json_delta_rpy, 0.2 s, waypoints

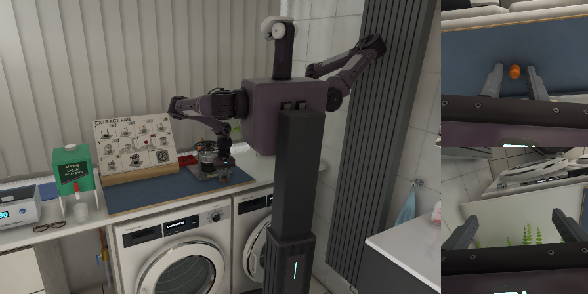R 366 -342 315, 0 0 -100, -9 100 0, 110. L 418 115 28, 0 0 -100, 1 100 0, 34. Base. Camera -956 533 739, 90 -26 -34, -28 -96 0

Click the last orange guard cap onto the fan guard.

{"right": {"position": {"x": -0.2, "y": -0.1, "z": 0.1}}, "left": {"position": {"x": -0.5, "y": -0.1, "z": -0.5}, "grip": 0.00}, "base": {"forward": 0.2, "left": -0.1, "turn_left": 0.0}}
